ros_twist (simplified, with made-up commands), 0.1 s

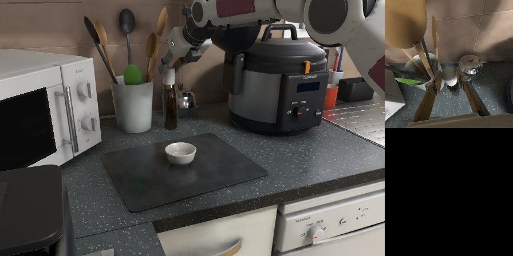R 821 -357 202, 71 -34 -62, -41 -91 3, 37. Camera 225 412 405, 51 -77 -38, -83 -56 1

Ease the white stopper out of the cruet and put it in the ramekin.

twist: {linear: {x: -0.003, y: -0.006, z: 0.003}, angular: {x: 0.15, y: -0.07, z: 0.00}}
gripper: {position: 0.000}
